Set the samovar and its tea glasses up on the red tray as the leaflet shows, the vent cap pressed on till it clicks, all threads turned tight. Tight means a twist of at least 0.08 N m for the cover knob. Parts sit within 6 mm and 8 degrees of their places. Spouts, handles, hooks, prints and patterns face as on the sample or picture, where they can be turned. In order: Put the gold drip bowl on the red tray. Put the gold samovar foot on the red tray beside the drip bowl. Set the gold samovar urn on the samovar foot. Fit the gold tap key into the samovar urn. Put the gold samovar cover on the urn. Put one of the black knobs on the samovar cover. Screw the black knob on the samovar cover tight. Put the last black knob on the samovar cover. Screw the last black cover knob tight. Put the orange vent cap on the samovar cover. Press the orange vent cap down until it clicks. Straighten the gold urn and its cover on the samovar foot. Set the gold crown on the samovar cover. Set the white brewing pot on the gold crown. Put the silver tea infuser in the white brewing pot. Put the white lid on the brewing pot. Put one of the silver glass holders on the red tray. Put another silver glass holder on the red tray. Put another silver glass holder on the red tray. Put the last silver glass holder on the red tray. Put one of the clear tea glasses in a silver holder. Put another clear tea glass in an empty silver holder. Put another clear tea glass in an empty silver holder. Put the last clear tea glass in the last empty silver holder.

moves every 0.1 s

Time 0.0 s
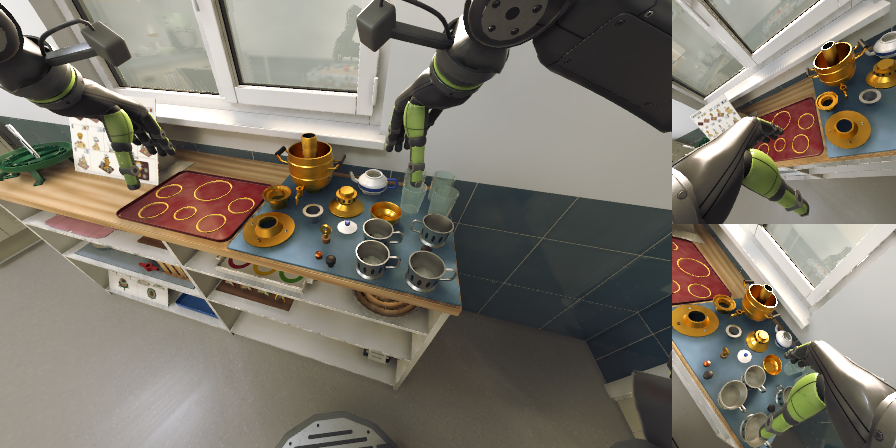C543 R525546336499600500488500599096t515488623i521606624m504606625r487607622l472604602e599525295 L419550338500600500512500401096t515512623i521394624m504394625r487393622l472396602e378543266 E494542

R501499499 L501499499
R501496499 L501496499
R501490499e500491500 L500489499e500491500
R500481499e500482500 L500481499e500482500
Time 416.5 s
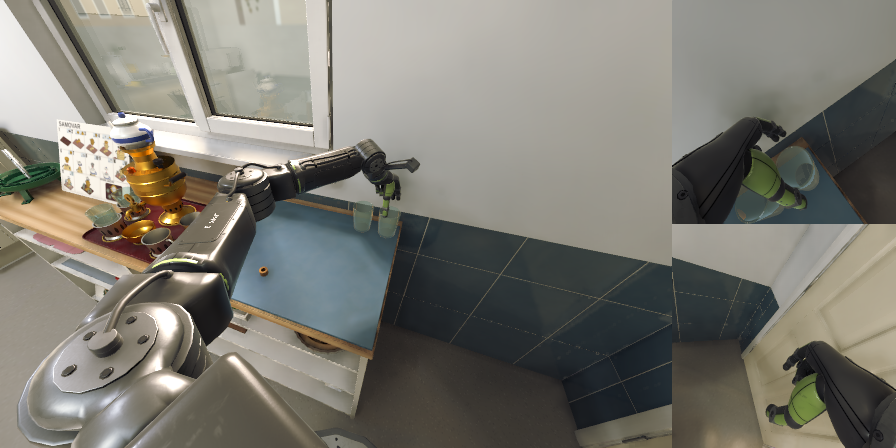C541 R636565227500600500591500542038t515510624i515584625m506543574r490540566l478539560e611558152 L541608399517598491455500411091t515506625i524401626m506401625r490460566l479461560e455565343 E537540

hold
hold
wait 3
L500506499t500496500i500504500m500505500
L501512498501500499500
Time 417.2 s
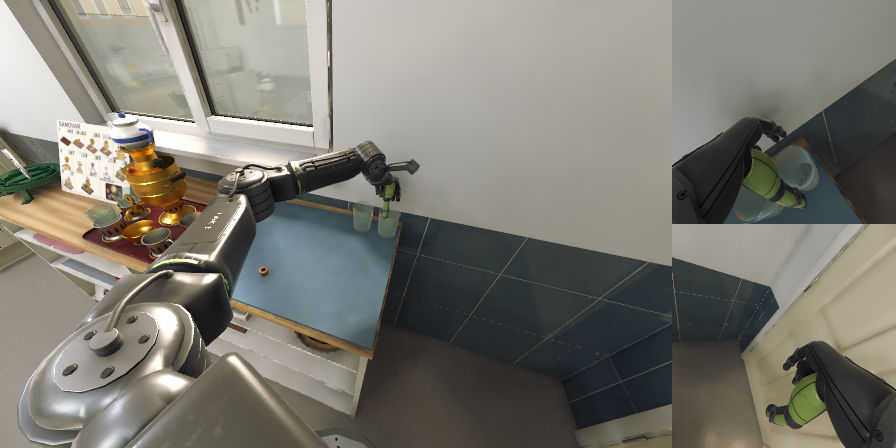C541 R636565227500600500591500542038t515510624i515584625m506543574r490540566l478539560e611558152 L541610399518598491455500411086t515504625i524403626m506403625r490460566l479461560e455565343 E537540

L500516498t500496500i500504500m500505500
L499515499t500497500i500504500m500505500
L499513499t500496500i500504500m500505500
L499508500i500504500m500505500
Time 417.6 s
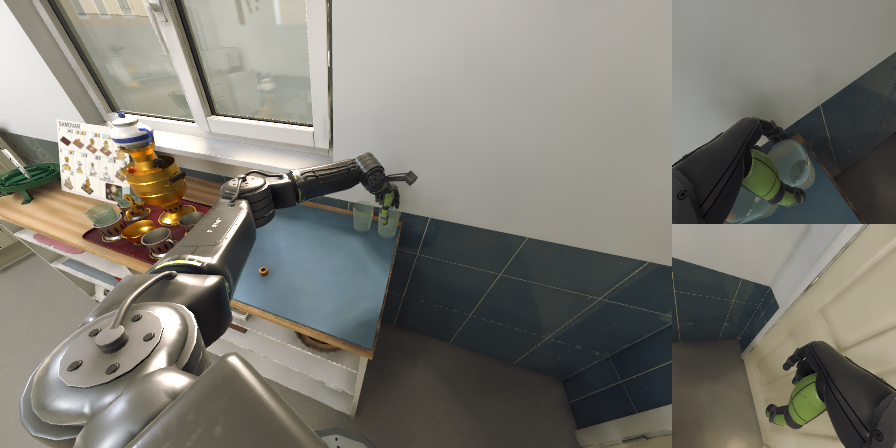C541 R636565227500600500591500542038t515510624i515584625m506543574r490540566l478539560e611558152 L541616399518598492455501411075t515499625i524408626m506410625r490460566l479461560e455568343 E537540

L499504500t500497500i500504500m500505500
Lt500497500i500504500m500505500
Lt500497500i500504500m500505500
Lt500497500i500504500m500505500
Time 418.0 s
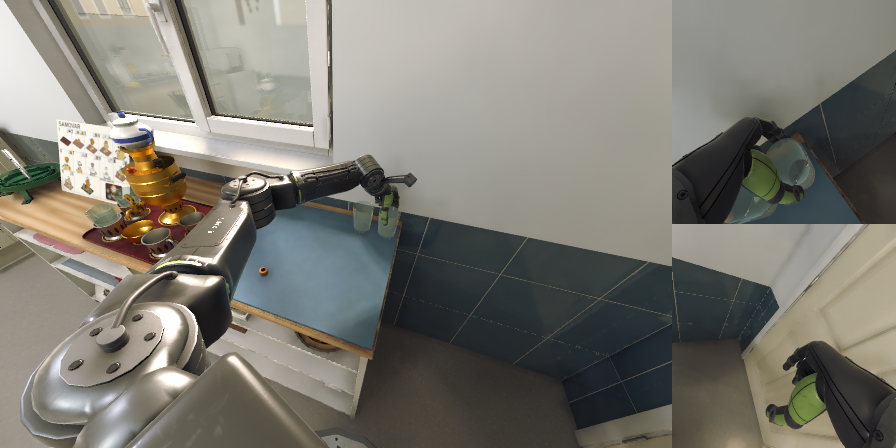C541 R636565227500600500591500542038t515510624i515584625m506543574r490540566l478539560e611558152 L541617399518598492455501411066t515496625i524413626m506415626r490460566l479461560e455569343 E537540

Lt500497500i500504500m500500499
Lt500497500i500504500m500499500
Lt500502500i500504500
Lt500496500i500502500m500503500
Lt501483499i499507499m500509498r500499498l500499498
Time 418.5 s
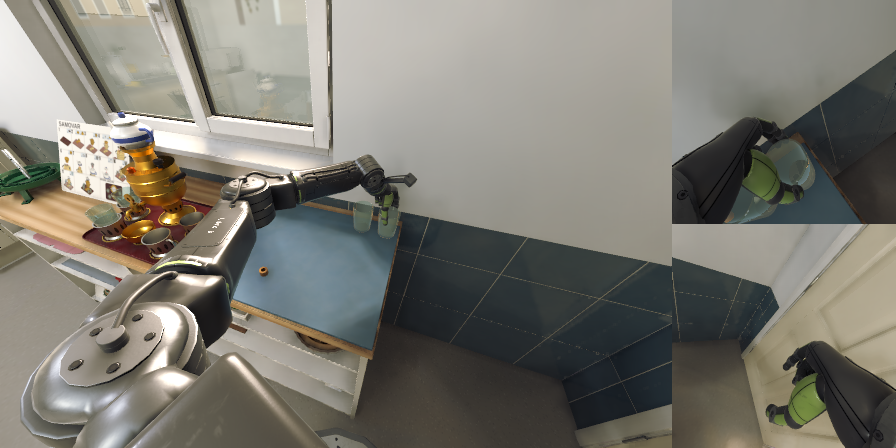C541 R636565227500600500591500542038t515510624i515584625m506543574r490540566l478539560e611558152 L541617399518598492455501411063t515494625i524417626m506416625r490460566l479461560e455569343 E537540

Lt502472497i499512499m500513497r500500497l501500497
Lt502471496i499513498m500514497r500500497l501499497
Lt502470495i499516498m500516497r500500497l501499497
Lr500500497
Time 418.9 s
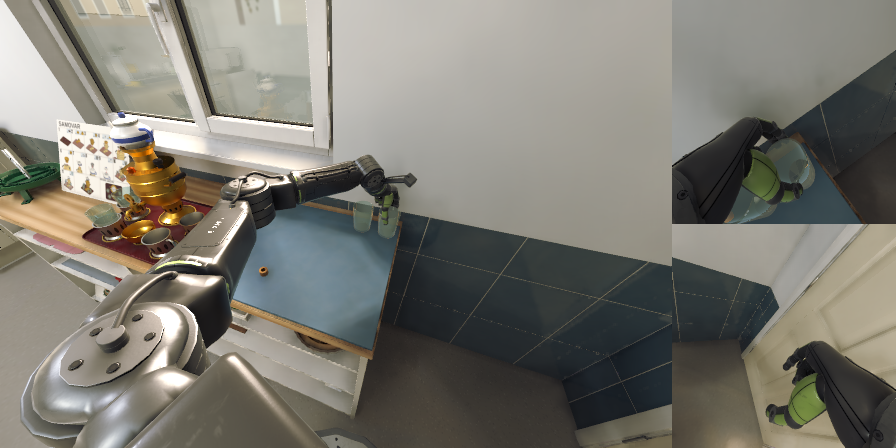C541 R636565227500600500591500542038t515510624i515584625m506543574r490540566l478539560e611558152 L541617399518598492455501411060t515492624i524417625m506417625r490460562l479460556e455569342 E537540

Lr500500497l500500498
Lr500500497l500500498
L499497499
Lr500499497l500499498
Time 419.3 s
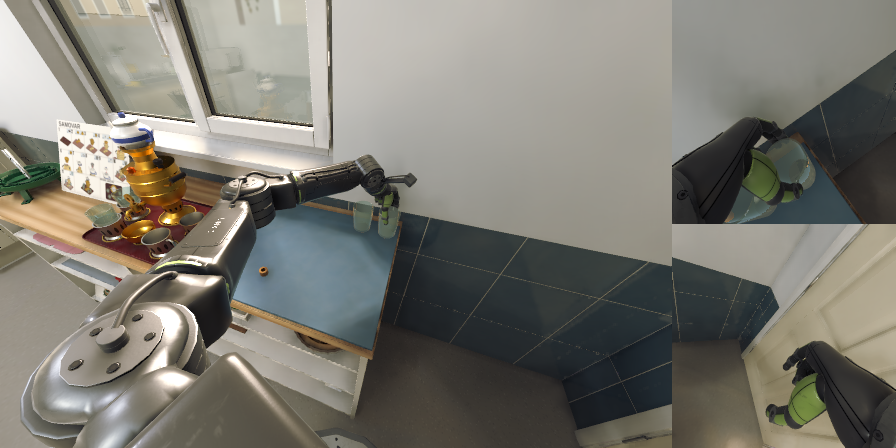C541 R636565227500600500591500542038t515510624i515584625m506543574r490540566l478539560e611558152 L541617398518598492455501411060t515492624i525417625m506417625r491460559l479460553e455569342 E537540

hold
hold
L499489500500501500500r499499499l500499499
L498477500499501500500
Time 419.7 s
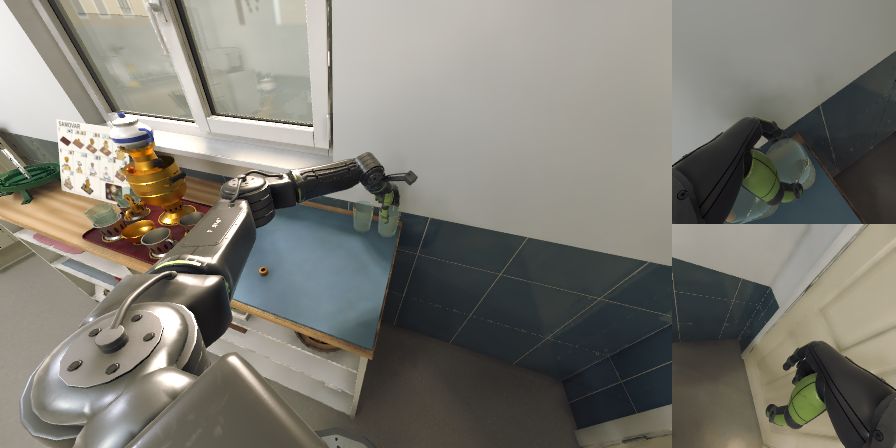C541 R636565227500600500591500542038t515510624i515584625m506543574r490540566l478539560e611558152 L541614398518598491454500411060t515492624i525417625m506417625r490458557l478458551e455568342 E537540

L496462499499499500500
L492452497500497500500r500498499e495479502
L483447493500493500500e484476500
L472448489500488500500e476476498
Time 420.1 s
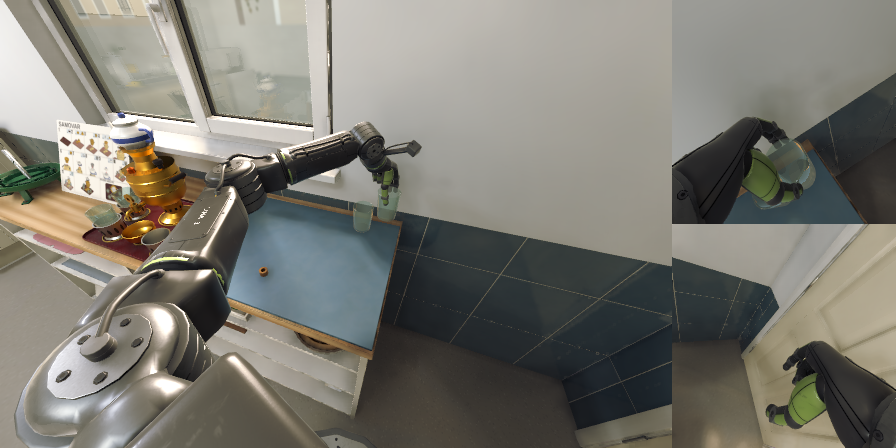C541 R636565227500600500591500542038t515510624i515584625m506543574r490540566l478539560e611558152 L536594396519598492461500408060t515492624i525417625m506417625r490457556l478458551e451560343 E537540

L459458485500483500500
L450468482500480500500
L445477481499479501500
L442483482499479501500
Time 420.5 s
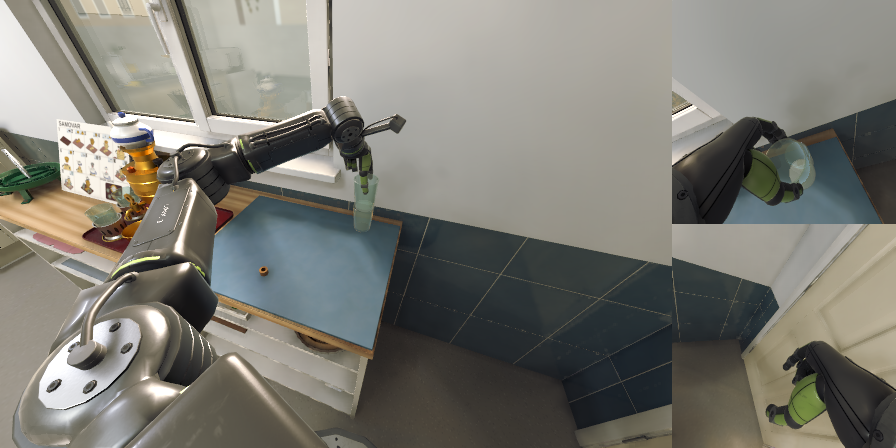C541 R636565227500600500591500542038t515510624i515584625m506543574r490540566l478539560e611558152 L515582389520598498490500401060t515492624i525418625m506417625r490457556l478458551e435554340 E537540

L440488486499479500500
L439492489499478500500
L438496493499478501500
L437499496500478501500
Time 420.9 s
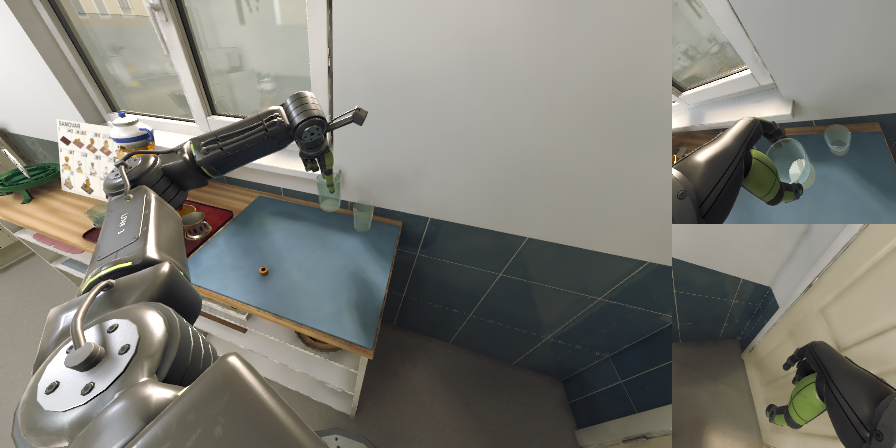C541 R636565228500600500591500542038t515510624i515584625m506543574r490540566l478539560e611558153 L490579385520598505522500402060t515492624i525418625m506417625r490457556l478458551e419554333 E537540

L437503500500478500500
L439505503499479500500
L439507505499479501500
L440508507500478501500
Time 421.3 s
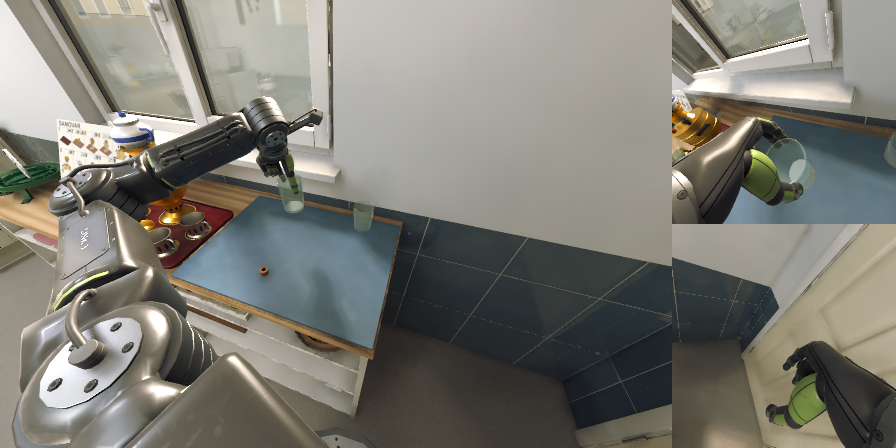C541 R636565228500600500591500542038t515510624i515584625m506543574r490540566l478539560e611558153 L463582386518598510552500414060t515492624i525418625m506417625r490457556l478458551e406556323 E537540

L440509508500478501500
L440509508500478500500
L441509509500479500500
L441509509500479501500
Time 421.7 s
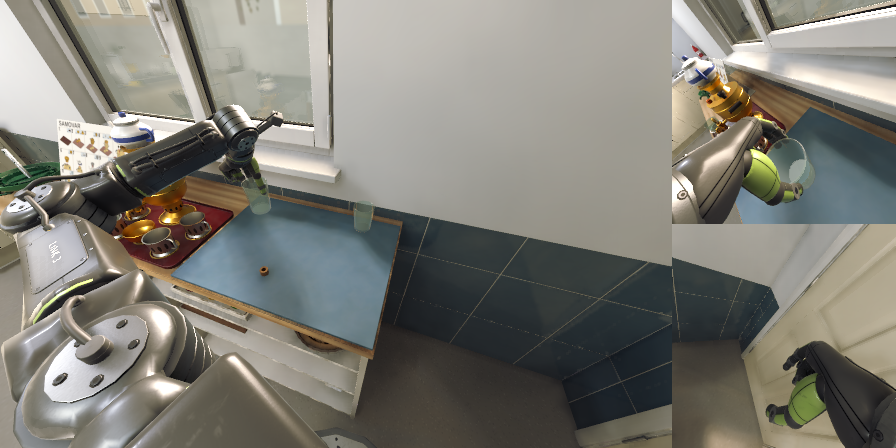C541 R636565228500600500591500542038t515510624i515584625m506543574r490540566l478539560e612558153 L437586390514598515576499435060t515492624i525418625m506417625r490457556l478458551e397557314 E537540

L441509509500478501500
L441509509500478501500
L441509509500478500500
L441509509500479500500
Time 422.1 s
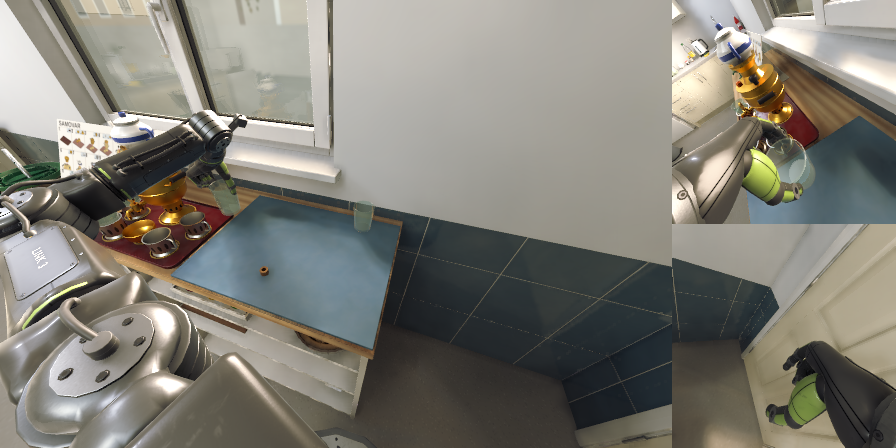C541 R636565228500600500591500542038t515510624i515584625m506543574r490540566l478539560e612558153 L411591394508598518593499463060t515492624i525418625m506417625r490457556l478458551e394557310 E537540

L440509508500479501500
L442509508500480501500
L444508509501484501500
L448509508501489501500
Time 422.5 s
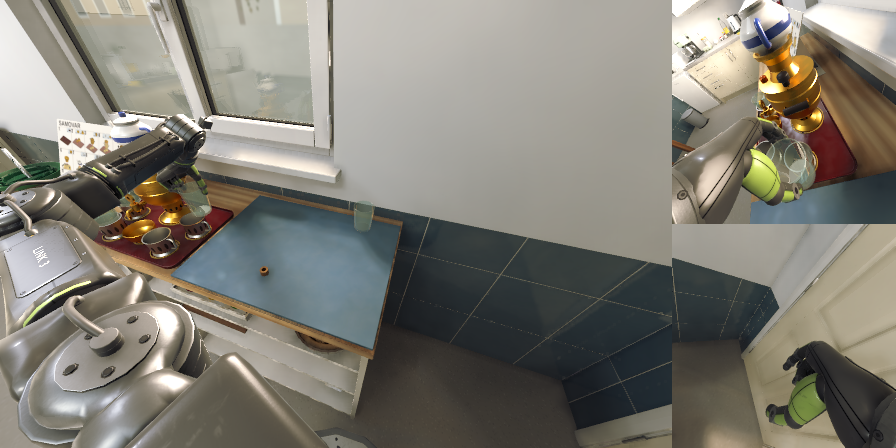C541 R636564228500600500591500542038t515510624i515584625m506543574r490540566l478539560e612558152 L386595397503598520599499489060t515492624i525418625m506417625r490457556l478458551e394557310 E537540

L459511506500494501500
L474513504
L489508502
hold
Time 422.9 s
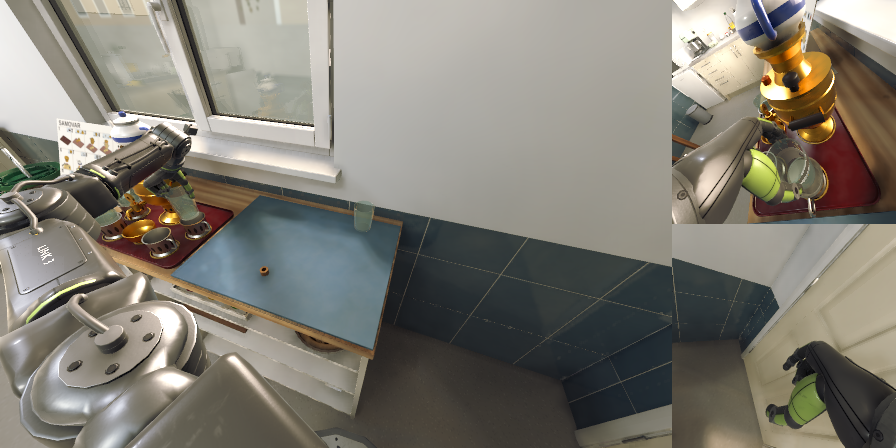C541 R636564227500600500591500542038t515510624i515584625m506543574r490540566l478539560e612558152 L376600398502598520600499492060t515492624i525418625m506417625r490457556l478458551e395557310 E537540

hold
hold
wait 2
L502499500
L503499500
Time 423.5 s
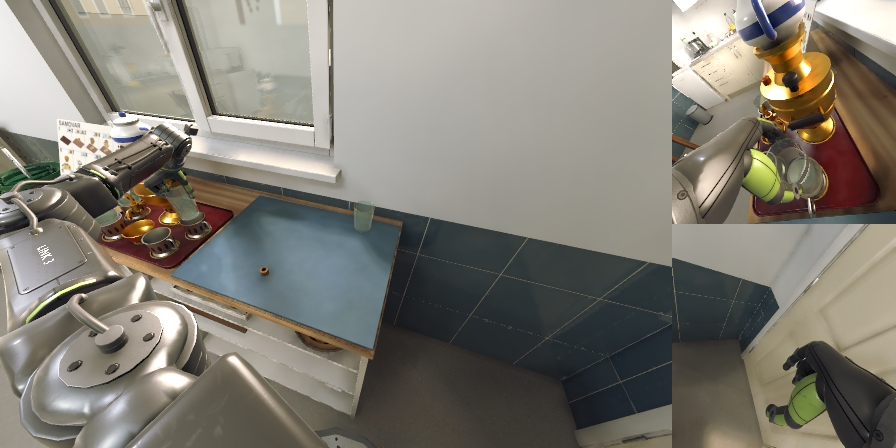C541 R636564228500600500591500542038t515510624i515584625m506543574r490540566l478539560e612558153 L376600398502598520600500492060t515492624i525418625m506417625r490457556l478458551e394557310 E537540

L503499500
hold
hold
L502502501500499500500
L502505501
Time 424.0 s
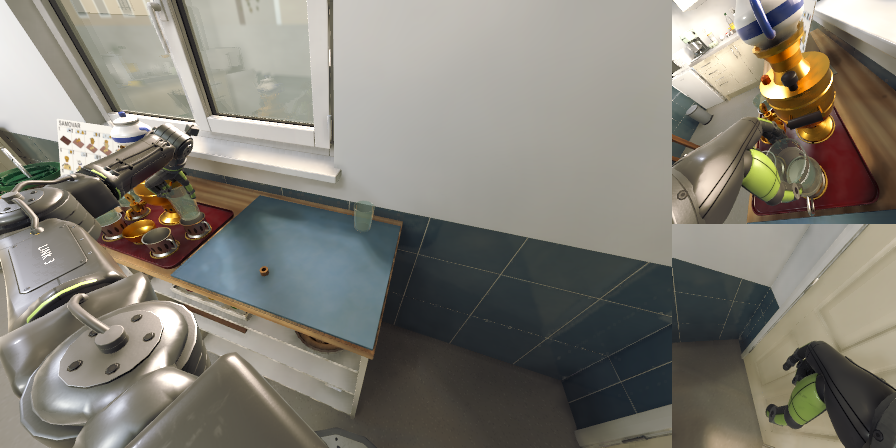C541 R636564228500600500591500542038t515510624i515584625m506543574r490540566l478539560e612558153 L377601399502598520600500493060t515492624i525418625m506417625r490457556l478458551e395557311 E537540

L501510501
L501512500
L501513500
L501514499
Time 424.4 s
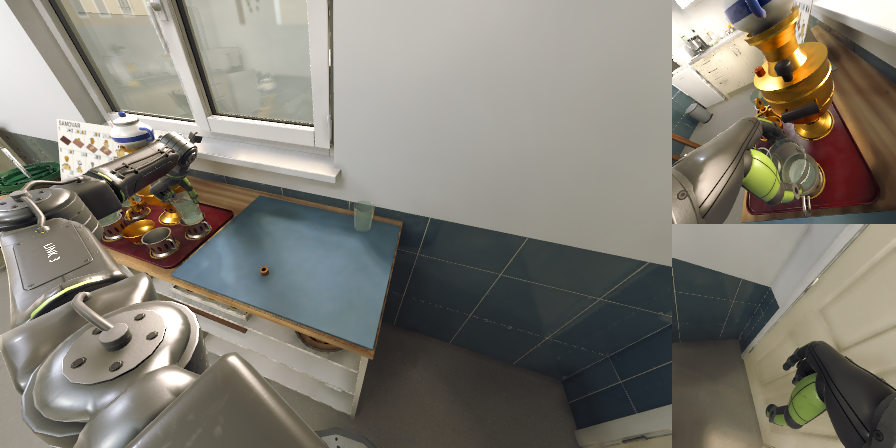C541 R636564228500600500591500542038t515510624i515584625m506543574r490540566l478539560e612558152 L377606399502598520600500493060t515492624i525418625m506417625r490457556l478458551e395557311 E537540

L501514499
L501513499
L501513500
L501511500
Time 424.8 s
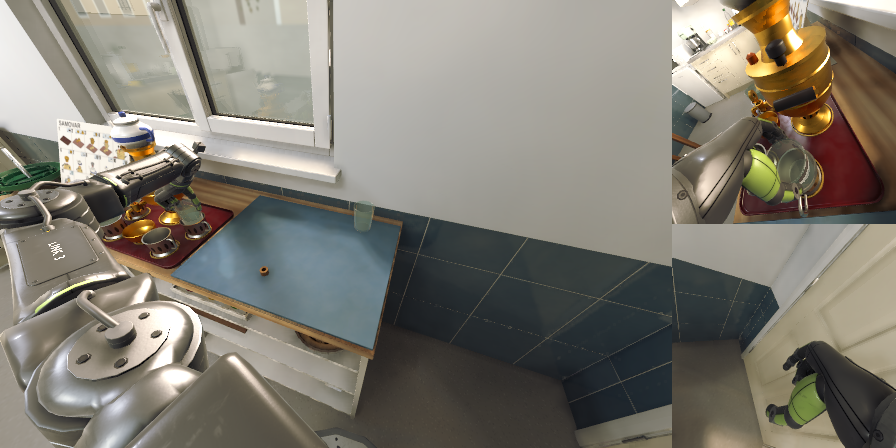C541 R636564228500600500591500542038t515510624i515584625m506543574r490540566l478539560e612558153 L377613399502598520600500493060t515492624i525418625m506417625r490457556l478458551e395558311 E537540

L501507499
L501504499
hold
L501499500499499500500
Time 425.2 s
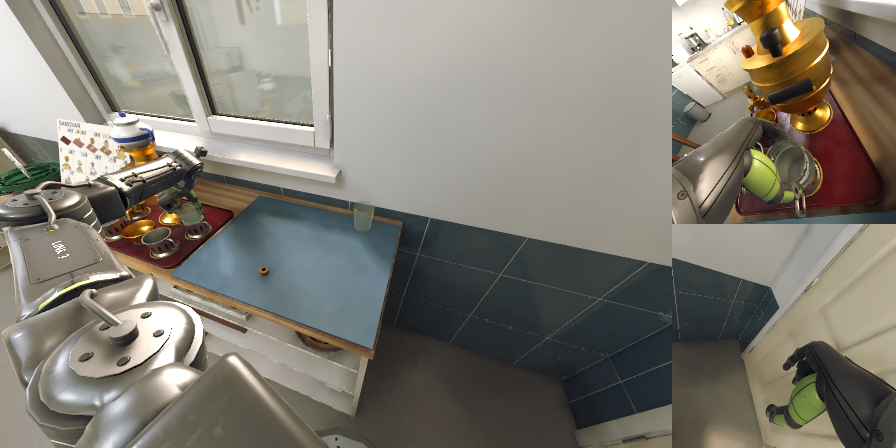C541 R636564228500600500591500542038t515510624i515584625m506543574r490540566l478539560e612558153 L377616399502598520600500493060t515492624i525418625m506417625r490457556l478458551e395558312 E537540

hold
L501499500500500500500
hold
hold
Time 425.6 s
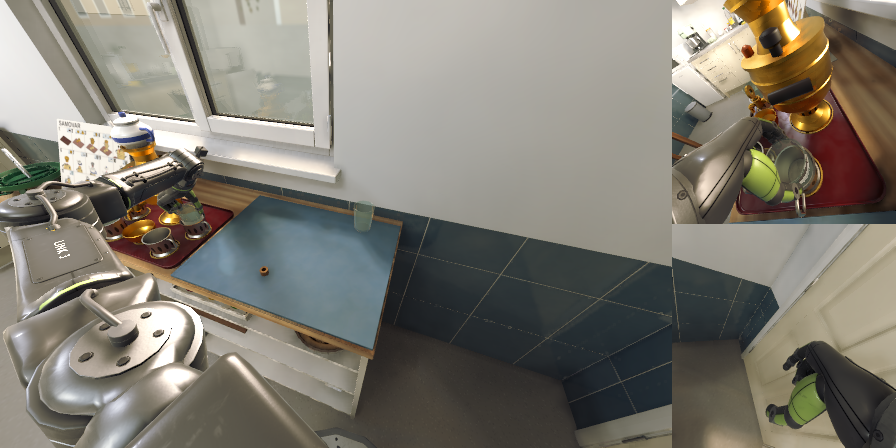C541 R636565228500600500591500542038t515510624i515584625m506543574r490540566l478539560e612558153 L377616399502598519600500493060t515492624i525418625m507417625r490457556l478458551e396558312 E537540

Lt501477498i498512499m500512498
L500498500t500492500i499504500m500504500
Lt500501500i500499500m500499500
Lt500503500i500497500m500497500
L500493500t500504500i500495500m500495500
L501485499t500514499i500483500m500483500r500502504l501502502
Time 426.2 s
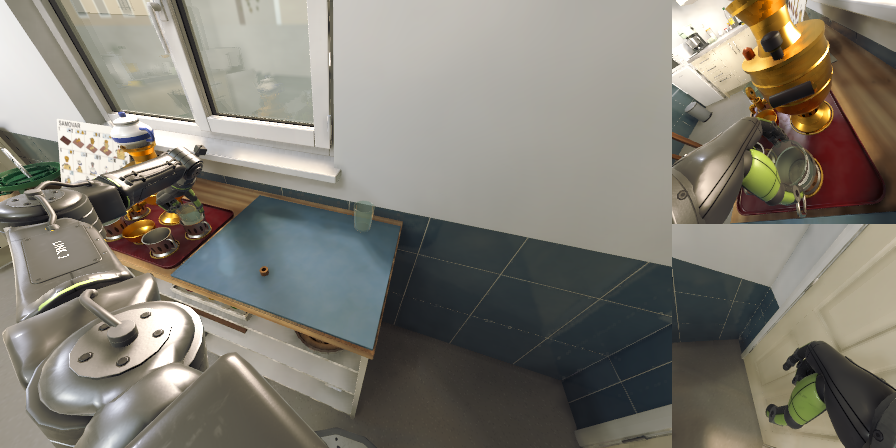C541 R636564228500600500591500542038t515510624i515584625m506543574r490540566l478539560e612558152 L376614399502598519600500493070t515497624i524412625m507412625r490457556l478458551e396558312 E537540

L506473498500501500500t500512500i500486500m500486500r500501503l500501503
L515466497499504501500t500507500r500502507l500502506
L534473493499510501500i499499500r500501504
L551486490498516500500t500498500l500500503
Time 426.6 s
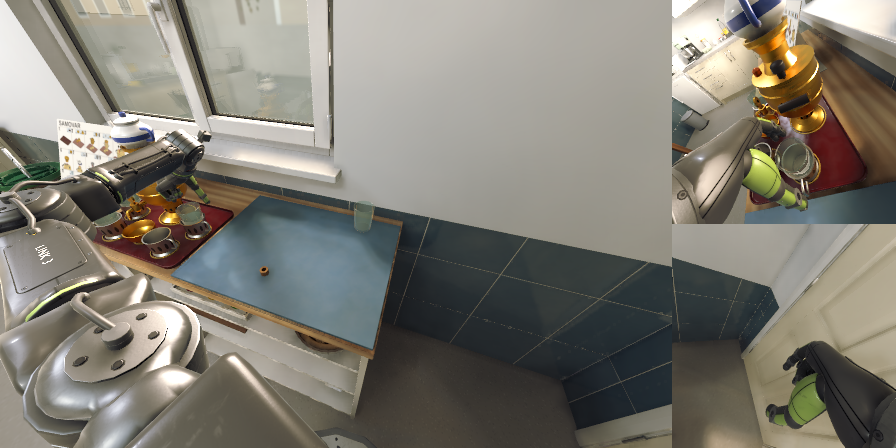C541 R636564228500600500591500542038t515510624i515584625m506543574r490540566l478539560e612558153 L386603397503598518599500483092t515507624i524400625m507400625r490459562l478461557e394557309 E537540

L557495488498521500500t500499500r500500502l501500502
L558500488498524500500
L557502488497525501500r500500502
L558502489497525501500r500500502l500500501
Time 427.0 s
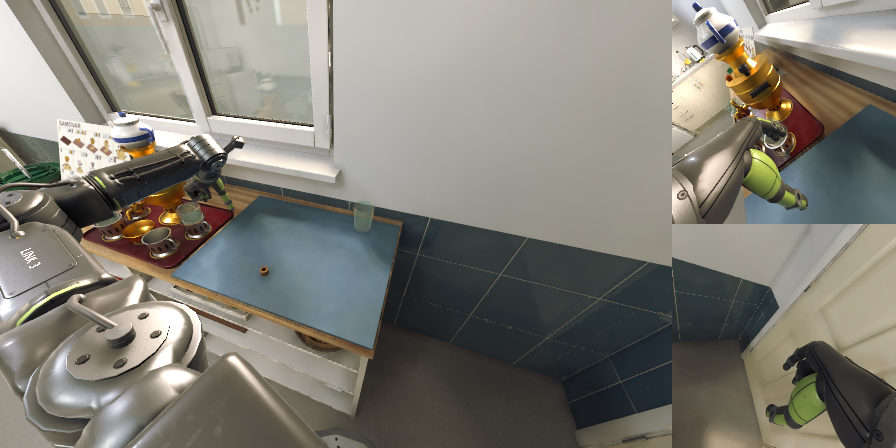C541 R636565228500600500591500542038t515510624i515584625m506543574r490540566l478539560e612558153 L411603392507599513587501450091t515506624i524400626m507400625r490459564l479461559e392555306 E537540

L559501491497525501500
L558501493498525501500r500501501
L558501496498525501500
L558501498498524501500
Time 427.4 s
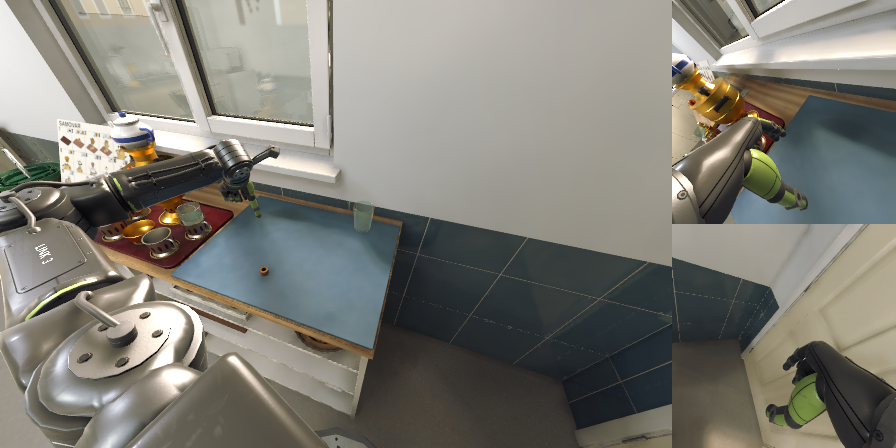C541 R636565228500600500591500542038t515510624i515584625m506543574r490540566l478539560e612558153 L436603390508599507563501422091t515506624i524400626m507400625r490460566l479461559e394556310 E537540

L558502500498524501500
L558501503499524501500
L558501505499525502500
L557501507499525502500e524506525
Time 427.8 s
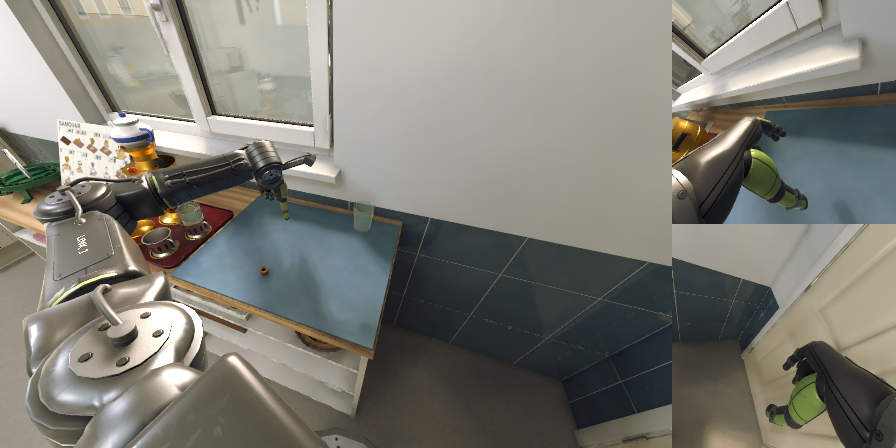C541 R636565228500600500591500542038t515510624i515584625m506543574r490540566l478539560e612558153 L461604391507600502530500405091t515506624i524400626m507400625r490460566l479461559e402560319 E537540

L557501509499524502500e527504525
L557501510500524502500e530504524
L557501512500525502500e532506523
L556500514500525502500e535506522
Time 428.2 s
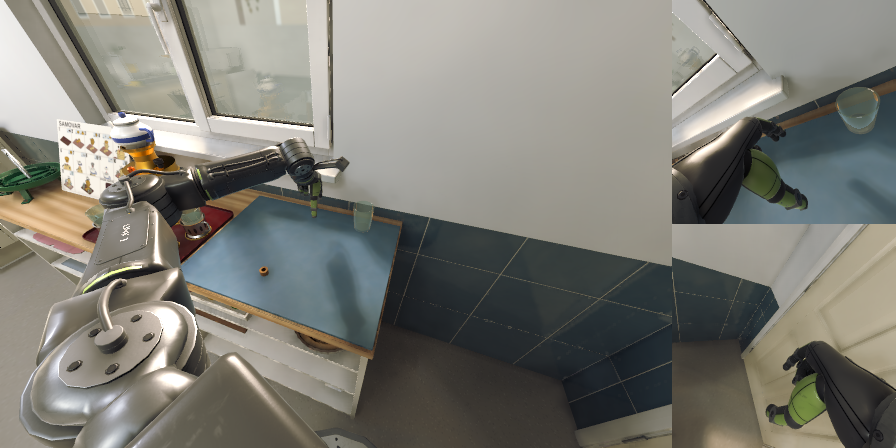C541 R636565228500600500591500542038t515510624i515584625m506543574r490540566l478539560e611558152 L485605396504600499494499400091t515506624i524400626m507400625r490460566l479461559e414562330 E537540

L556501514501524502500e538504521
L556500514501523501500
L556500514501521501500
L555502514501518501500
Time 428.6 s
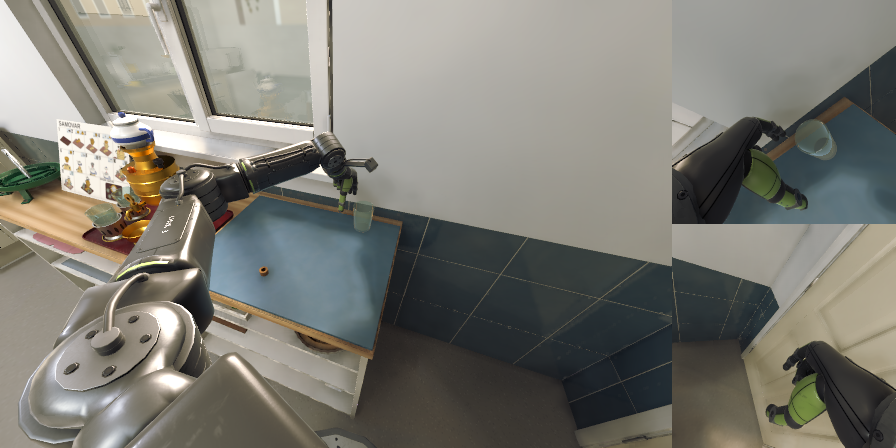C541 R636565228500600500591500542038t515510624i515584625m506543574r490540566l478539560e611558152 L509605403501600499462499408091t515506624i524400626m507400625r490460566l479461559e432563339 E537540

L546506511501512501500
L532508508501505500500
L515506504
hold
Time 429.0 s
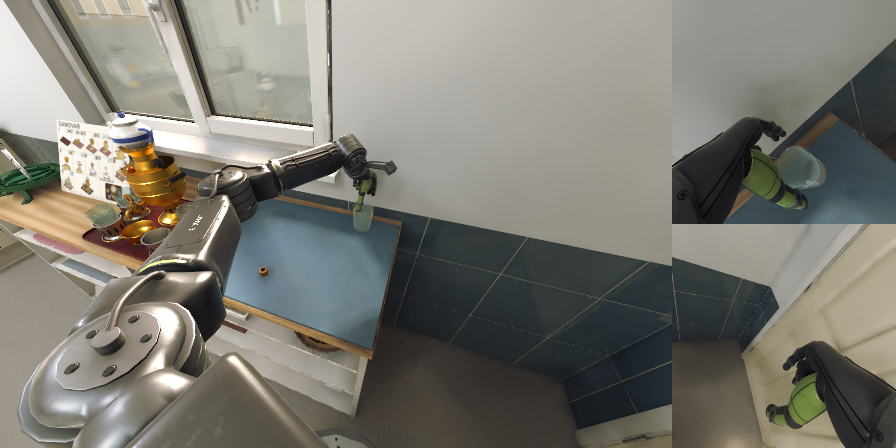C541 R636565227500600500591500542038t515510624i515584625m506543574r490540566l478539560e611558152 L521608406500600500454500411091t515506624i524400626m507400625r490460566l479461559e446565342 E537540

hold
hold
hold
hold
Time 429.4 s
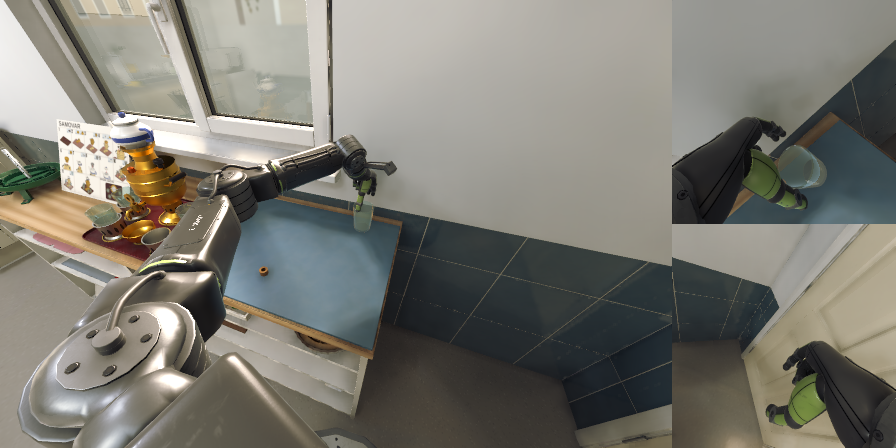C541 R636565228500600500591500542038t515510624i515584625m506543574r490540566l478539560e611558152 L521608406500600500455500411091t515506624i524400626m507400625r490460566l479461559e446565342 E537540

hold
L498499499
hold
hold
hold
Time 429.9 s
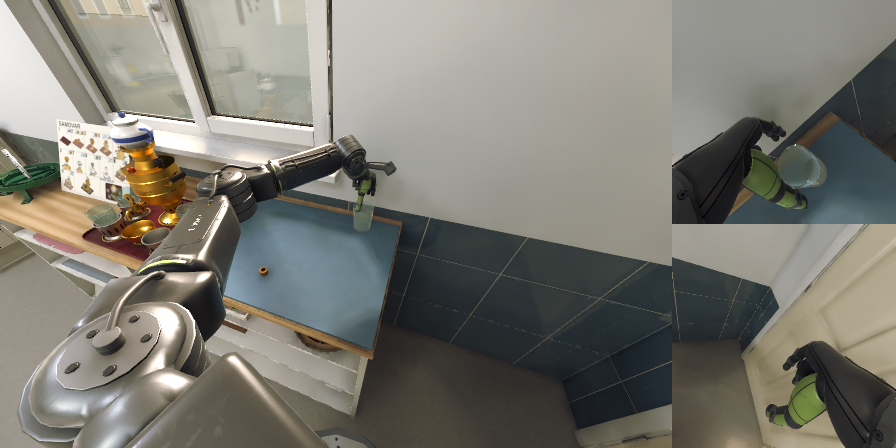C541 R636565228500600500591500542038t515510624i515584625m506543574r490540566l478539560e611558152 L521608406500600500455500411091t515506624i524400626m507400625r490460566l479461559e446565342 E537540

L498506499t500495500i500504500m500505500
L498512498
L498515499t500495500i500504500m500505500
L499514499t500496500i500504500m500505500
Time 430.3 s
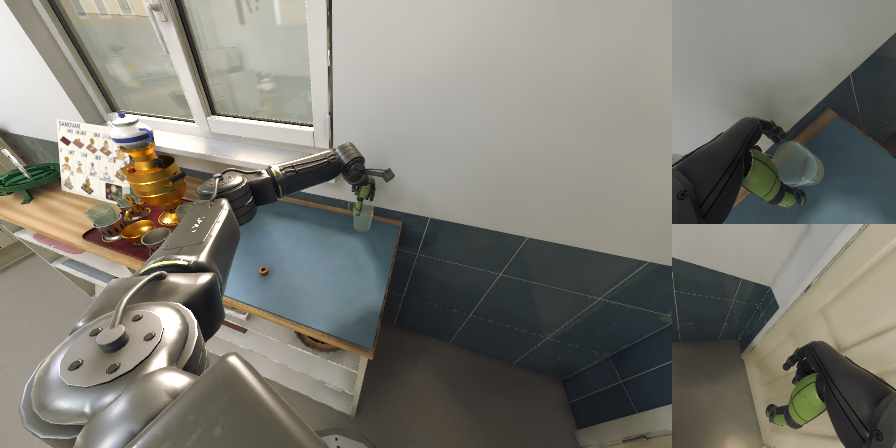C541 R636565228500600500591500542038t515510624i515584625m506543574r490540566l478539560e611558152 L520613406500600500455500411081t515501624i523405626m507405625r490460566l479461559e445567342 E537540

L499513499t500495500i500504500m500505500
L499508499t500495500i500504500m500505500e499499500
L499504500t500495500i500504500m500505500e499497500
Lt500495500i500504500m500505500e500499500
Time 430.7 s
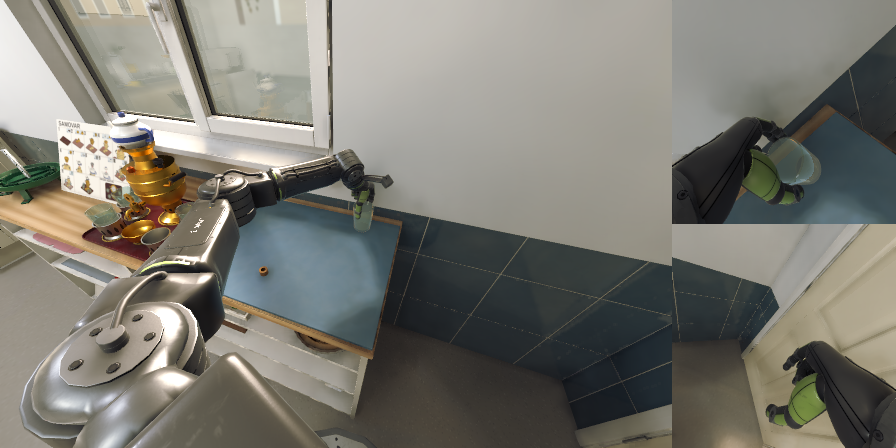C541 R636565227500600500591500542038t515510624i515584625m506543574r490540566l478539560e611558152 L520617406500600500455500411068t515495624i523411626m506412625r490460566l479461559e445568342 E537540

Lt500496500i500504500m500505500
Lt500496500i500504500m500505500
Lt500501500i500504500m500499500
Lt500499500i500499500m500501500
Lt500488500i500504500m500506499r500500499l500500499
Lt501476498i499509500m500511499r500500497l500500497
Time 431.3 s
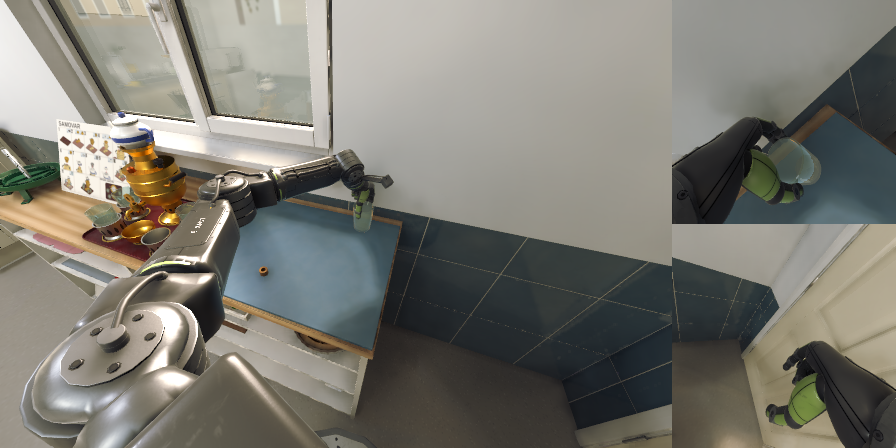C541 R636565228500600500591500542038t515510624i515584625m506543574r490540566l478539560e611558152 L521617406500600500455500411064t515492625i524413626m506414625r490460566l479461559e445568342 E537540

Lt501470495i499514499m500515497l501500497
Li499514499r500500497
Lt501471495i499516499m499517497r500500497l501499498
Lr500500497l500500498
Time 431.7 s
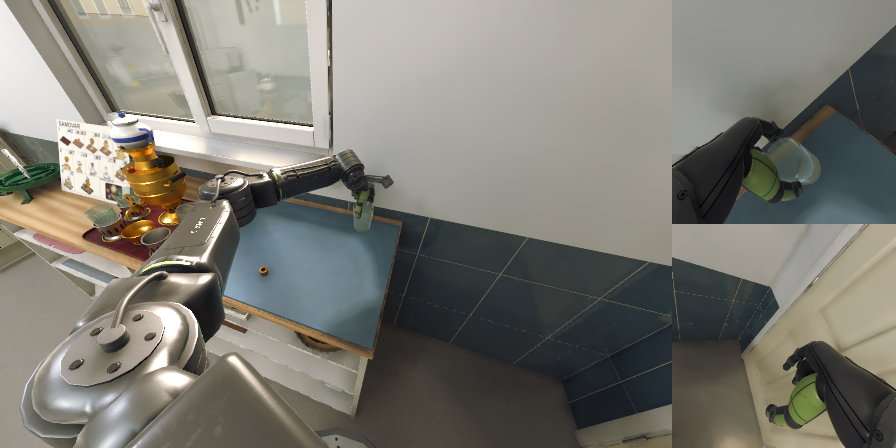C541 R636565227500600500591500542038t515510624i515584625m506543574r490540566l478539560e611558152 L521617406500600500455500411061t515490624i524414626m506414625r490460562l479460556e445568342 E537540

Lr500500497l500500498
Lt502471495r500500497l500500498
L499498499
Lm500516497r500499498l500499498
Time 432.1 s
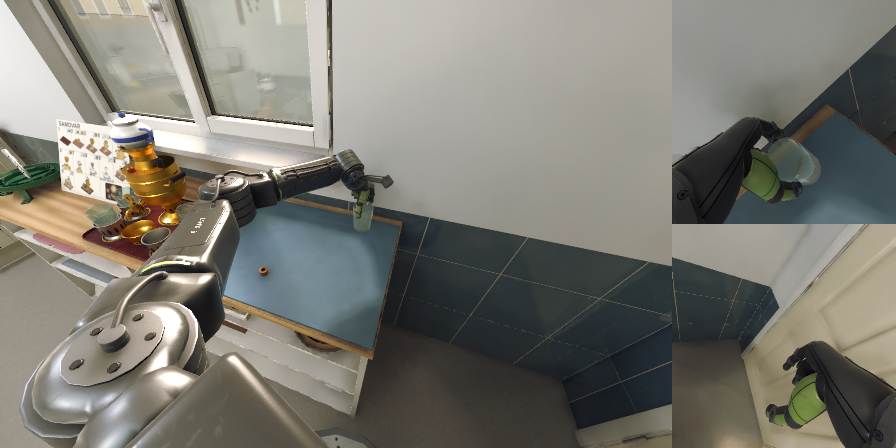C541 R636565227500600500591500542038t515510624i515584625m506543574r490540566l478539560e611558152 L521617405500600500455500411061t515490625i524415626m506415625r491460558l479460553e445568342 E537540

hold
hold
L493491497r499499499l500499499
L485484494501499499500
L469482490501495499500
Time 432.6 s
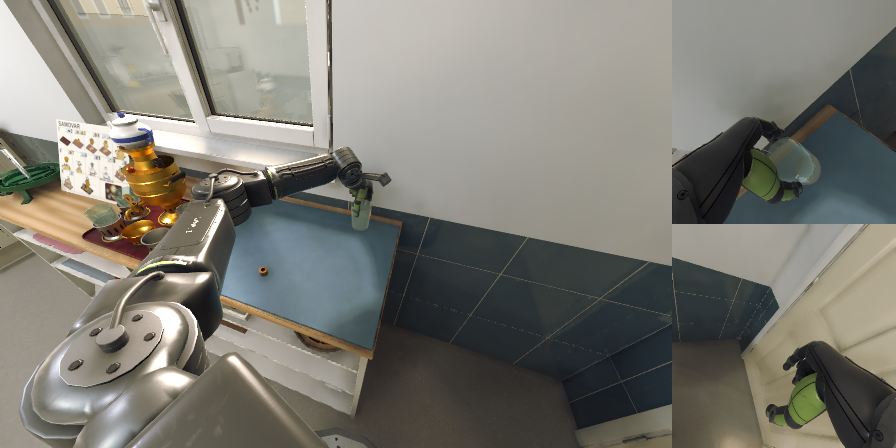C541 R636565227500600500591500542038t515510624i515584625m506543574r490540566l478539560e611558152 L518614404501600501455501411061t515490625i524415626m506415625r490459557l478458551e441567341 E537540

L455483484500491500500r500498499
L447483481500485500500
L444483479500480500500
L442483479499477500500
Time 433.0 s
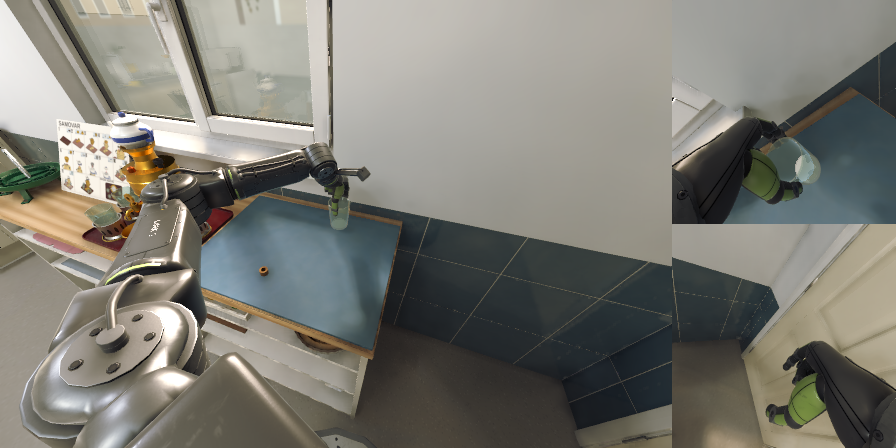C541 R636565227500600500591500542038t515510624i515584625m506543574r490540566l478539560e611558152 L497607397501600502475502403061t515490625i524415626m506415625r490457556l478458551e423564335 E537540

L442482479499476500500
L443482480499476501500
L441483480499475501500
L441484481499475500500
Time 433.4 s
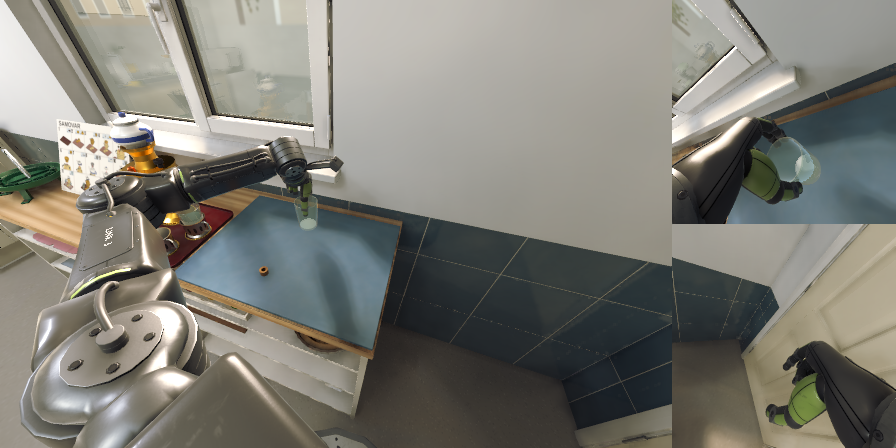C541 R636565228500600500591500542038t515510624i515584625m506543574r490540566l478539560e611558152 L472600388500600501511501401061t515490625i524415626m506415625r490457556l478458551e408560325 E537540

L441486483499476500500
L440487485500476501500
L439489486499476501500
L439490488499476500500
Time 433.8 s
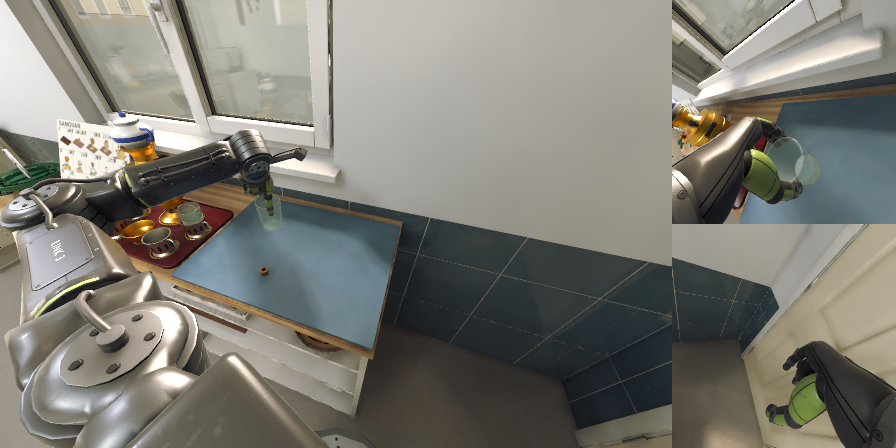C541 R636565228500600500591500542038t515510624i515584625m506543574r490540566l478539560e612558153 L447595380500600501545501411061t515490625i524415626m506415625r490457556l478458551e396557313 E537540

L438492490500476500500e480497474
L438494493500476501500
L438495495499476501500
L438498497499476501500
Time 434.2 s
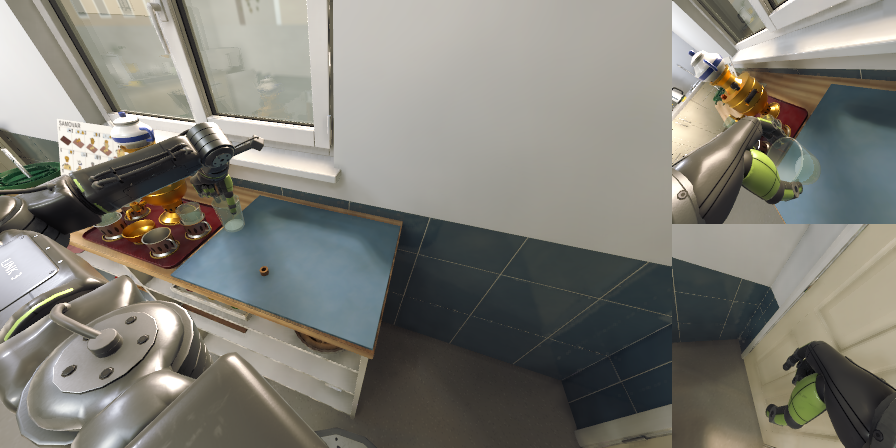C541 R636564228500600500591500542038t515510624i515584625m506543574r490540566l478539560e612558153 L420593377500600501574500432061t515490625i524415626m506415625r490457556l478458551e389555302 E537540

L438500499500476501500
L438501501500476501500
L439502502500476500500
L439504503500477500500
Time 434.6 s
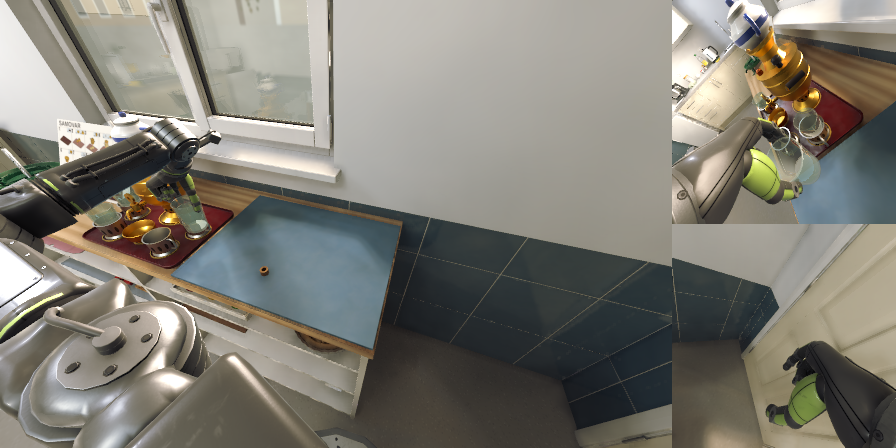C541 R636564228500600500591500542038t515510624i515584625m506543574r490540566l478539560e612558153 L393594376500600500593500463061t515490625i524415626m506415625r490457556l478458551e387554297 E537540

L438504504500477501500e501503502
L439503504500481501500
L444503504500486501500
L457507503501493501500
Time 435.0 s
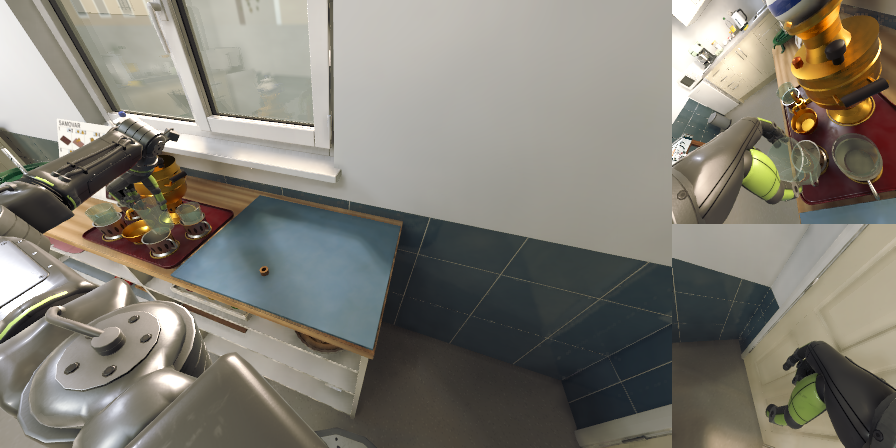C541 R636564228500600500591500542038t515510624i515584625m506543574r490540566l478539560e612558153 L367596377501600500600499490061t515490625i524415626m506415625r490457556l478458551e388555298 E537540

L473511502501498501500
L488507501
L498501501500500501500
hold
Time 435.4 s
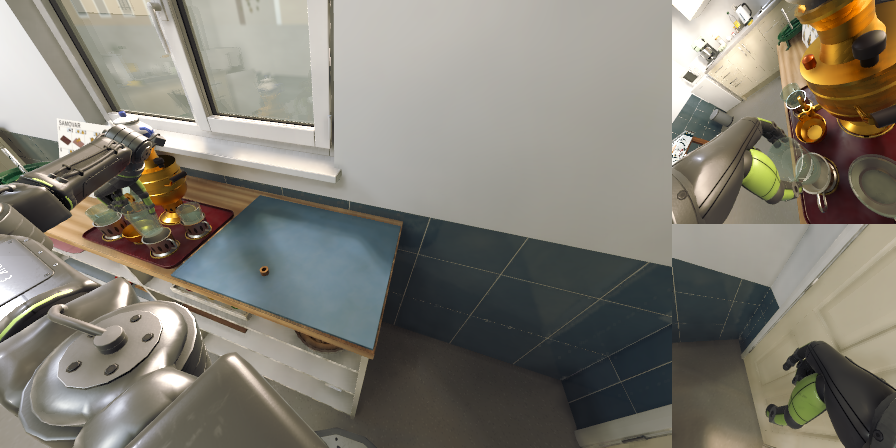C541 R636564228500600500591500542038t515510624i515584625m506543574r490540566l478539560e612558153 L359600378500600500600500493061t515490625i524415626m506415625r490457556l478458551e388555299 E537540

hold
hold
hold
L503499500
